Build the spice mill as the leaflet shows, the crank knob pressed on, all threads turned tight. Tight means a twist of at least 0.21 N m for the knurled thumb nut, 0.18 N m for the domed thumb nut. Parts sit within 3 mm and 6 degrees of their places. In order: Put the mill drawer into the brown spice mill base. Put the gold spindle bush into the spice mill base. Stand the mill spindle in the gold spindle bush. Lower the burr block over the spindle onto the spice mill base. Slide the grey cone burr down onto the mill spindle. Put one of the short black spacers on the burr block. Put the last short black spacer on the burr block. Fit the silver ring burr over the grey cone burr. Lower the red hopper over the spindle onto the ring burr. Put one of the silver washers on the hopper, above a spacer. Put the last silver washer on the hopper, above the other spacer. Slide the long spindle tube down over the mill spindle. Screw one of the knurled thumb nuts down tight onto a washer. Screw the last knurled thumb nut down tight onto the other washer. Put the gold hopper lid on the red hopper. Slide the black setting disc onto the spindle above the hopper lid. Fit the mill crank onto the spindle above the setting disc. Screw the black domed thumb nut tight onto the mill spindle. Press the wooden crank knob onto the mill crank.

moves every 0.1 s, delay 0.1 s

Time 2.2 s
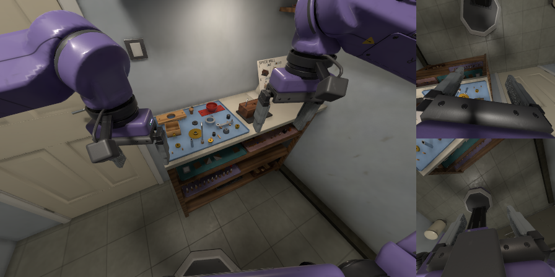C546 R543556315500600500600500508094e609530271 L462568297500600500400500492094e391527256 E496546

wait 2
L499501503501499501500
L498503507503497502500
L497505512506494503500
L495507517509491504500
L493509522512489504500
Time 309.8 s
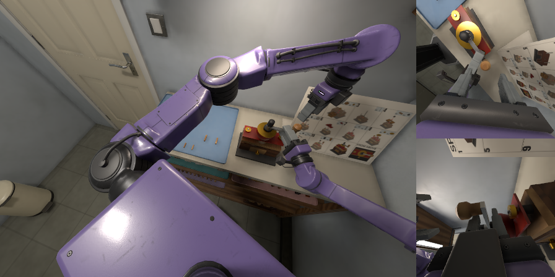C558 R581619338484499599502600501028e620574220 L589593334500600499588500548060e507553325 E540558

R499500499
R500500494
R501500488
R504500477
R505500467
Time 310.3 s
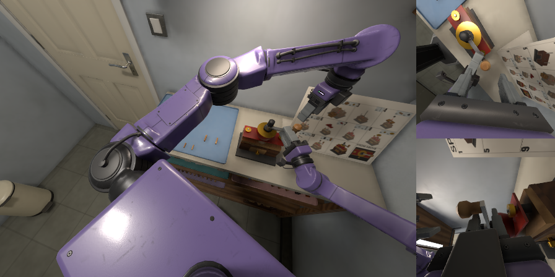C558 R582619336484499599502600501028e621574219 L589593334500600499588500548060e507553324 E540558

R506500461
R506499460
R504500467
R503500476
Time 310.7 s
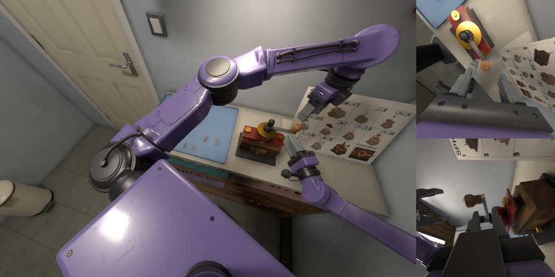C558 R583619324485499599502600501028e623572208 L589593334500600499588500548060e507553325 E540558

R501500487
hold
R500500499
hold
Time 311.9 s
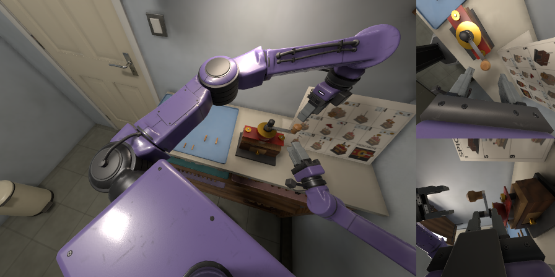C558 R584619318484499599502600501028e624572202 L589593334500600499588500548060e507553325 E540558

done
